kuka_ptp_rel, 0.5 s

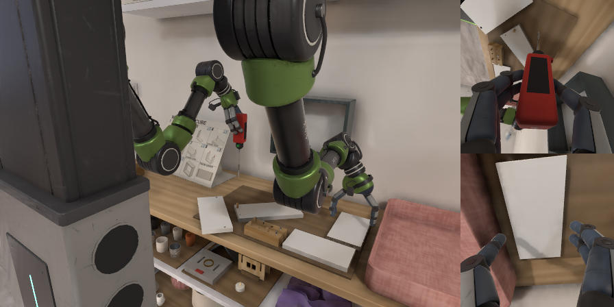R joints -1 25 73 -40 -97 -95, 623 -280 840, 0 0 -100, -1 100 0, 103, tips 0 -61 145, 12 59 147, -12 60 147. L joints 0 22 118 9 -96 -153, 597 146 1078, 9 -40 -91, 97 24 -1, 35, tips 0 26 145, 12 -26 146, -12 -27 146. Torso joints 633. Base. Camera -293 -414 1314, 79 54 -30, 57 -82 1

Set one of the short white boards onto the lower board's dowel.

R: PTP_REL {A1 -0.01, A2 0.10, A3 -4.35, A4 0.19, A5 3.25, A6 2.76}
R: GRIP(103.4)
L: GRIP(20.4)
